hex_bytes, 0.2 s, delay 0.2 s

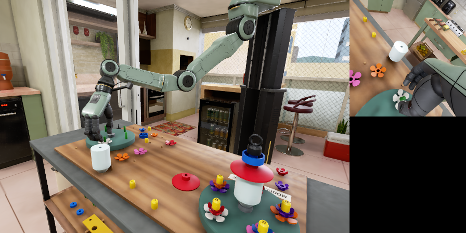R -278 258 656, 5 98 17, -33 18 -93, 41, tips 20 26 149, 31 86 150, 9 86 150, -13 49 79. Base. Camera 345, 1 26 96, 100 -3 0

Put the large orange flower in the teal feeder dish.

88981B7FE80385B9DDA5D800800800800800800800800800800800800800800800
